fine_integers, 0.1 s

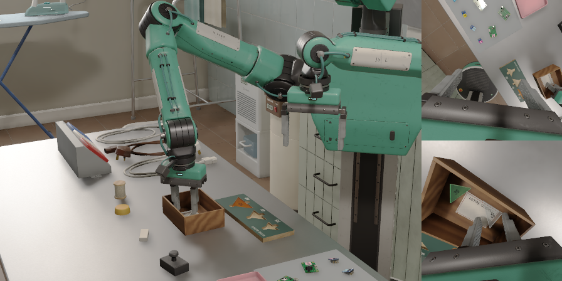R 482 -432 25, -6 1 -100, -7 -100 -1, 39. L 597 -88 271, 0 0 -100, 0 -100 0, 110. Camera 2070 116 790, -91 -27 -33, -28 96 -2
48200,-43167,2529,-31268,1052,962,3893,59736,-8784,27121,-31396,-18,30,11000

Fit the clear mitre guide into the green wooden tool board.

48180,-43735,2383,-31320,1077,1207,3893,59760,-8720,27098,-31408,-21,20,11000
